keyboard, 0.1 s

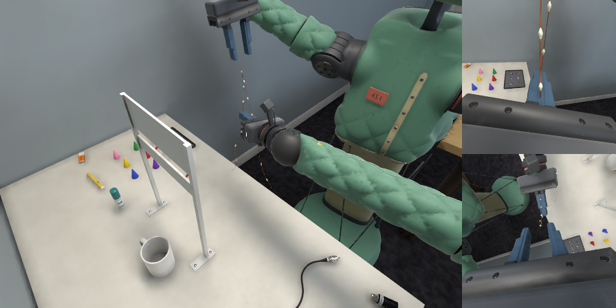R 20 236 622, 19 98 -5, -85 14 -51, 30. L 32 429 631, -49 14 86, 87 12 47, 0. Camera 751, -1 68 73, 100 1 0

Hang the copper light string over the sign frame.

R> f1 L> j1
